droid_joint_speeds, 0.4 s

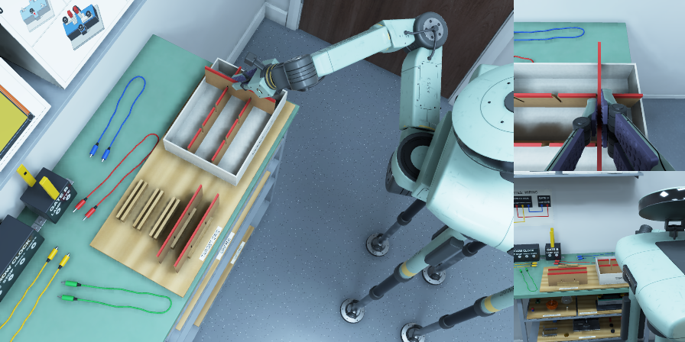R joints 76 104 -70 128 -101 75 62, 729 -64 135, 65 -4 -76, -6 -100 0, 3. Torso joints 599. Base. Camera 414 674 1489, 11 -36 -93, -91 -41 5

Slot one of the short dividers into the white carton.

[0.00, -0.03, -0.05, 0.04, -0.06, -0.02, 0.03, 1.00, 0.000, 0.000, 0.000, 0.000]
